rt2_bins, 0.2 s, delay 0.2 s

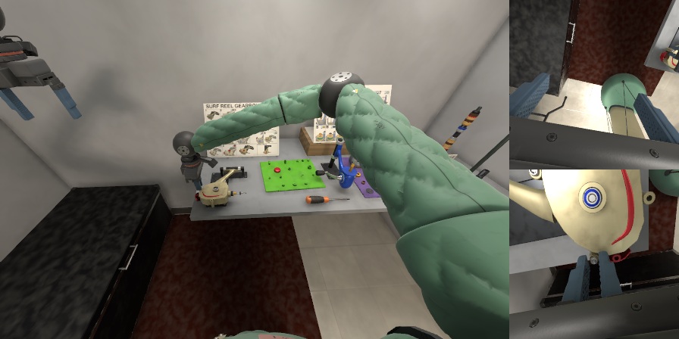R 655 196 886, 0 0 -100, -100 -2 0, 14. L 603 498 1233, 0 0 -100, 0 -100 0, 110. Base. Head -4 41. Camera 129 -1 1426, 75 -5 -66, -7 -100 0

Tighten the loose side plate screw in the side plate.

0 128 128 128 128 128 211 222 128 128 128 128 128 128 0 128 128 128 128 128
